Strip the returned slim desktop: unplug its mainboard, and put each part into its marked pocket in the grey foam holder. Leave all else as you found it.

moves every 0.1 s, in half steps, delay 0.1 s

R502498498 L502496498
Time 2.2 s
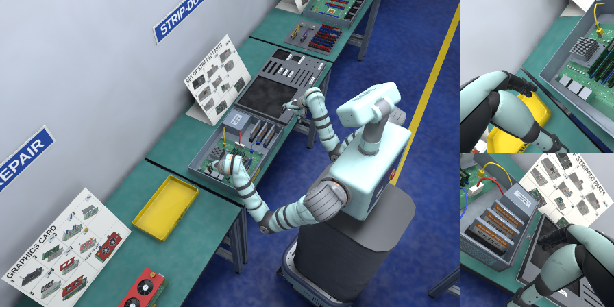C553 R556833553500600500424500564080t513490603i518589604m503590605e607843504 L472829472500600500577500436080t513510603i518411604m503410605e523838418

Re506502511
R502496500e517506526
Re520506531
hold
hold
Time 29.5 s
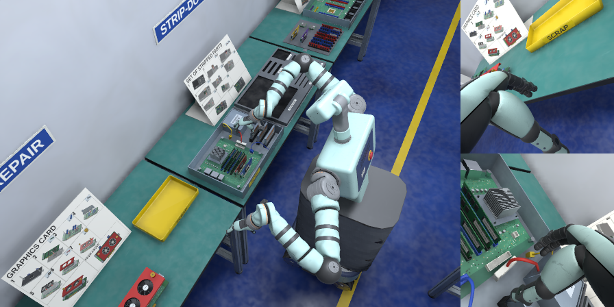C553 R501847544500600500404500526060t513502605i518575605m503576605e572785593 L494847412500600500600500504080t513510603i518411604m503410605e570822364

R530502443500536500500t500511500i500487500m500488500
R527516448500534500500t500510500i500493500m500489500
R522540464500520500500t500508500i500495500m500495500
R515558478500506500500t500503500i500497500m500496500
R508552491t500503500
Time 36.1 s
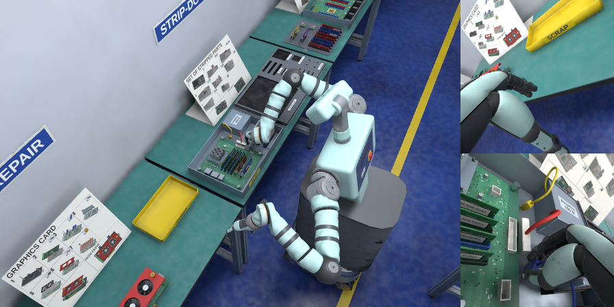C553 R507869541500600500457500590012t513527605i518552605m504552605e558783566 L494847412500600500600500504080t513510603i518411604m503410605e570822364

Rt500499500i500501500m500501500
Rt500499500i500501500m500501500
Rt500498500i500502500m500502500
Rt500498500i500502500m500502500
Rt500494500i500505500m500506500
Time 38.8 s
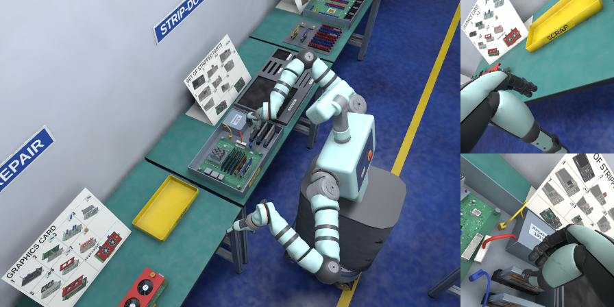C553 R511845552500600500429500571015t513527604i518554605m503555605e573773586 L494847412500600500600500503080t513510603i518411604m503410605e570822364

R517502538500466500500i500502500
R514514531500472500500m500501500
R511524525500480500500
R507528514500490500500i500501500
R503524505
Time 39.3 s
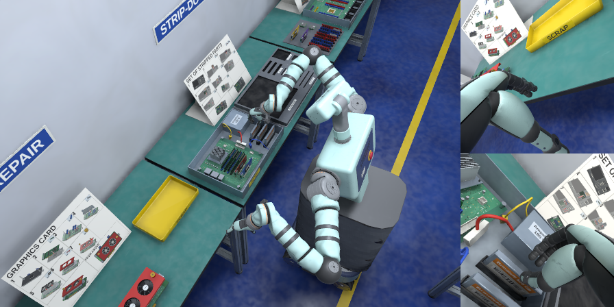C553 R514849561500600500414500550019t513524605i518555605m503555605e582780601 L494847412500600500600500504080t513510603i518411604m503410605e570822364

R504514501
hold
R504498501500500500500
hold
R502498500
R502504500
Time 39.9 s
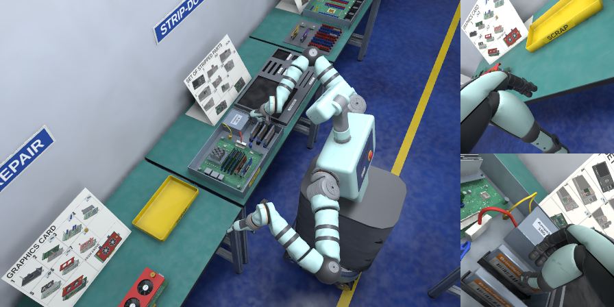C553 R514852561500600500413500550019t513523605i518556605m503555605e582782602 L494847412500600500600500504080t513510603i518411604m503410605e570822364

R502512500
R502520500
R502522500500498500500
R502520500
R504516501
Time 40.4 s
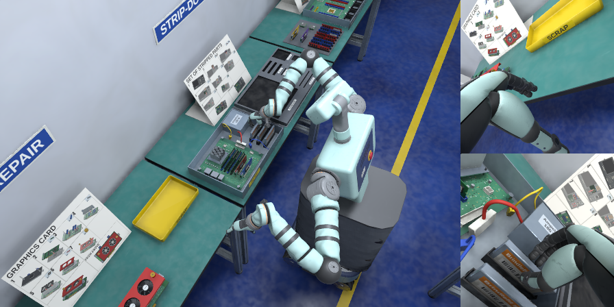C553 R514857561500600500413500549019t513523605i518556605m503555605e580785602 L494847412500600500600500504080t513510603i518411604m503410605e570822364

hold
hold
R502498500
Rt500505500i500496500m500495500
hold
Rt500505500i500496500m500495500
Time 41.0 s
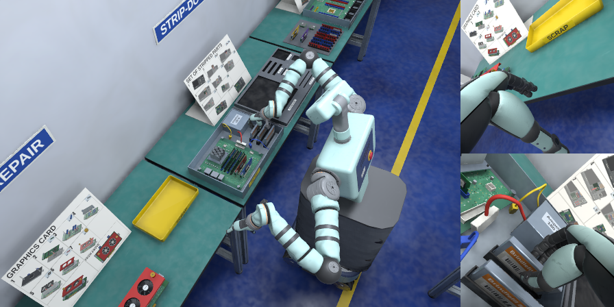C553 R514859561500600500413500549015t513525605i518554605m503553605e580787602 L494847412500600500600500504080t513510603i518411604m503410605e570822364

Rt500505500i500495500m500495500
Rt500505500m500495500
Rt500505500i500495500m500497500
Rt500502499i500499499m500499499
Rt501510496i500494498m500496498
Rt502518492i499489495m501493496
